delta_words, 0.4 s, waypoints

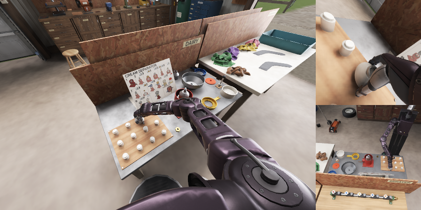R -134 665 412, 6 100 -6, -74 9 67, 71, tips 12 -1 106, 20 79 105, 5 85 105, -8 34 56, -18 33 50. Base. Head -18 50. Camera 680, 0 77 64, 100 0 0

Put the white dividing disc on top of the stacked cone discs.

R right 1 near 1 tipaway 0 close 16t500506500i499496500m500494500r500500498l500500500 B500500500
